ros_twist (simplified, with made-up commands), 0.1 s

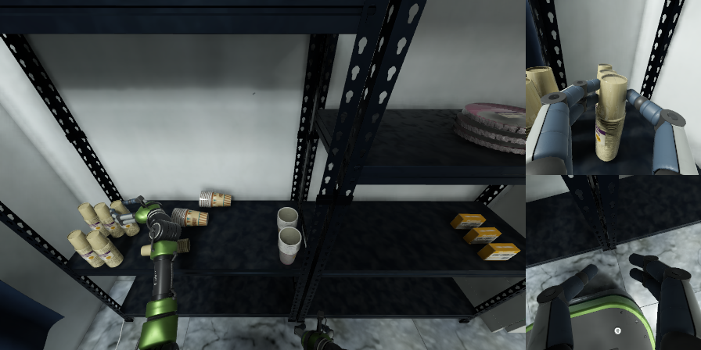R 332 -172 432, 52 -12 -84, -18 -98 3, 44, tips 0 -31 145, 12 30 146, -12 31 146. L 629 530 720, 18 98 -1, 98 -18 0, 34, tips 0 25 145, 12 -25 146, -12 -27 146. Base. Head 0 38. Camera 118 0 1277, 79 0 -62, 0 -100 0

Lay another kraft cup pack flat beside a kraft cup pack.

right_twist: {linear: {x: 0.000, y: 0.000, z: 0.000}, angular: {x: 0.00, y: 0.00, z: 0.00}}
right_gripper: {position: 0.044}
right_thumb: {thumb_x: 0.000, thumb_y: 0.000, thumb_z: 0.000}
right_index: {index_x: 0.000, index_y: 0.000, index_z: 0.000}
right_middle: {middle_x: 0.000, middle_y: 0.000, middle_z: 0.000}
left_twist: {linear: {x: -0.001, y: 0.015, z: -0.028}, angular: {x: 0.00, y: 0.00, z: 0.00}}
left_gripper: {position: 0.019}
left_thumb: {thumb_x: 0.000, thumb_y: 0.000, thumb_z: 0.000}
left_index: {index_x: 0.000, index_y: 0.000, index_z: 0.000}
left_middle: {middle_x: 0.000, middle_y: 0.000, middle_z: 0.000}
cmd_vel: {linear: {x: 0.000, y: 0.000}, angular: {z: 0.00}}
head: {pan: 0.00, tilt: 0.00}
